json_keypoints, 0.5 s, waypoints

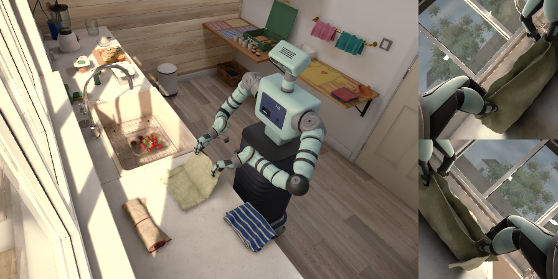R 474 -88 1014, 54 9 -84, 83 13 54, 0, tips 13 32 105, 19 41 105, 7 41 106. L 476 84 1014, 53 -10 -84, -83 16 -54, 0, tips 12 -33 106, 17 -42 105, 5 -40 105. Base. Camera 1006 820 2063, -41 -62 -67, -86 51 6
{"right": {"points": [409.5, -98.4, 1114.7, 465.4, -89.4, 1008.4, 482.0, -86.7, 1019.2], "thumb": [13.0, 32.1, 105.5], "index": [18.5, 40.9, 105.2], "middle": [6.8, 40.7, 106.2]}, "left": {"points": [412.3, 96.5, 1114.8, 467.2, 85.8, 1008.2, 483.8, 82.7, 1018.9], "thumb": [12.0, -32.8, 105.5], "index": [17.1, -41.5, 105.3], "middle": [4.6, -40.0, 104.9]}, "base": [0.0, 0.0, 0.000]}

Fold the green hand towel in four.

{"right": {"points": [366.6, -100.1, 1069.9, 435.3, -89.1, 971.7, 450.5, -86.7, 984.6], "thumb": [15.2, 56.7, 94.7], "index": [15.9, 26.8, 98.4], "middle": [4.4, 32.2, 101.5]}, "left": {"points": [369.9, 98.8, 1071.2, 437.6, 85.9, 972.4, 452.8, 83.0, 985.2], "thumb": [15.1, -57.6, 94.9], "index": [16.2, -26.6, 98.7], "middle": [4.4, -34.4, 101.9]}}
